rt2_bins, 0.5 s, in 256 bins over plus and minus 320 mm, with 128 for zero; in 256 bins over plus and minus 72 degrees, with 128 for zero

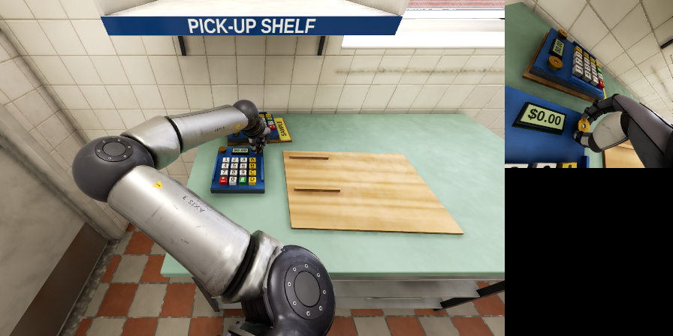R 268 -560 40, 0 0 -100, -13 -99 0, 19, tips 13 23 104, 20 54 105, 5 55 105, -8 35 48. Base. Head -67 45. Camera 83 -77 459, 28 -65 -70, -92 -39 0

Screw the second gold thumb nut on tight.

0 128 128 128 128 128 60 245 128 129 128 128 128 128 128 128 128 128 128 128 128 128 128 128 128
